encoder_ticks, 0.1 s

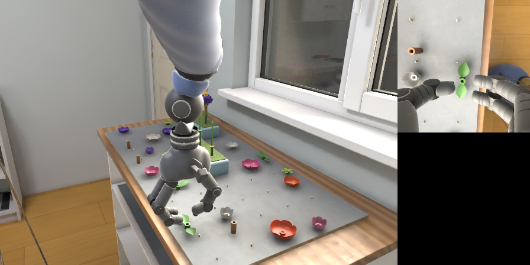R joints 93 67 -121 126 -65 -15 -31, 518 -403 44, 0 1 -100, -100 7 0, 28, tips 0 -26 157, 15 24 159, -15 25 159. Torso joints 800. Base. Camera 262 -943 469, 44 83 -35, 88 -47 0
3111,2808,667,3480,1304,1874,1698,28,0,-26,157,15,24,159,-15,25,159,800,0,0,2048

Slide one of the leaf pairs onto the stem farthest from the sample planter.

3083,2800,666,3466,1326,1858,1719,19,0,-23,156,15,22,158,-15,22,158,800,0,0,2048
